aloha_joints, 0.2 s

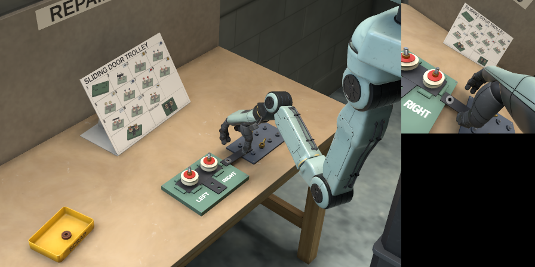R joints 26 5 106 19 -76 -22, 575 -142 71, 4 8 -100, 100 -3 3, 63, tips 20 15 149, 31 98 150, 8 98 150, -13 49 78. Torso joints 778. Base. Camera -394 1164 1390, 51 -60 -62, -75 -66 1
[0.451, 0.081, 1.848, 0.333, -1.329, -0.377, 0.55, 0.020, 0.015, 0.149, 0.031, 0.098, 0.150, 0.008, 0.098, 0.150, -0.013, 0.049, 0.078, 0.778, 0.000, 0.000, 0.000]

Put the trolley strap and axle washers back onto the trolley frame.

[0.469, 0.072, 1.791, 0.344, -1.268, -0.417, 0.54, 0.020, 0.014, 0.149, 0.031, 0.098, 0.149, 0.008, 0.098, 0.149, -0.013, 0.048, 0.080, 0.778, 0.000, 0.000, 0.000]
